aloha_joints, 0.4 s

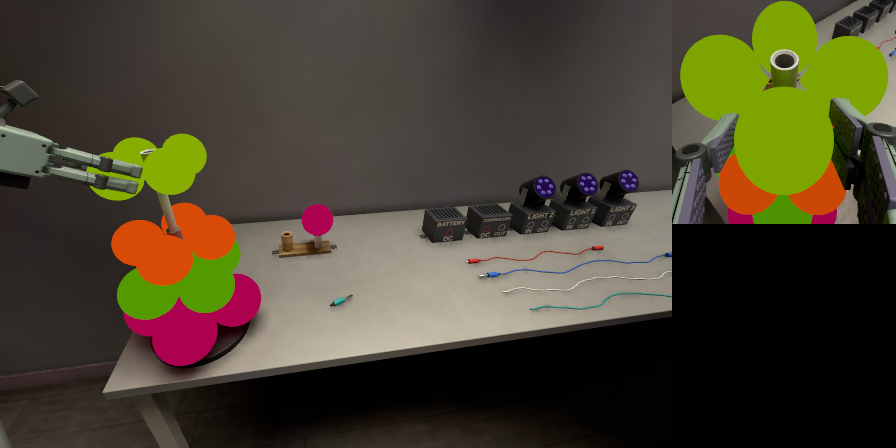R joints -63 87 27 68 80 101 32, 767 262 410, 60 -60 -53, -70 -71 1, 70. Torso joints 612. Base. Head -9 30. Camera 245 -14 586, 86 -14 -50, -16 -99 0
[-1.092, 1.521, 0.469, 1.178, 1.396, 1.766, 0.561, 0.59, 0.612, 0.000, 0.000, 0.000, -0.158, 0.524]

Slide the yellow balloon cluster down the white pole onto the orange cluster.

[-1.099, 1.504, 0.495, 1.201, 1.409, 1.774, 0.565, 0.57, 0.612, 0.000, 0.000, 0.000, -0.157, 0.524]
